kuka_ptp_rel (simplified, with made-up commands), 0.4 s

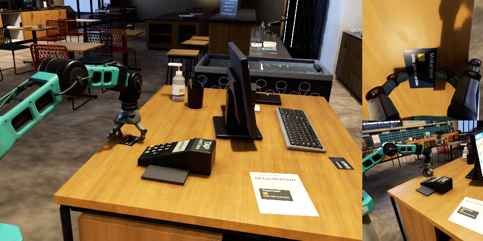R joints 15 62 49 1 69 -97, 653 -172 1, 0 -1 -100, 16 99 -1, 46, tips 0 -32 109, 19 84 110, 0 28 110, -19 86 109. Camera -429 -573 517, 92 18 -36, 20 -98 2

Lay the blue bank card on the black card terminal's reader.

PTP_REL {A1 0.00, A2 -0.14, A3 -0.34, A4 -0.08, A5 0.46, A6 0.08}
GRIP(31.1)
SET_thumb({thumb_x 0.0, thumb_y 4.0, thumb_z -3.9})
SET_index({index_x 0.0, index_y -5.1, index_z 3.9})
SET_middle({middle_x 0.0, middle_y -5.6, middle_z -3.2})
SET_ring({ring_x 0.0, ring_y -3.8, ring_z 2.8})
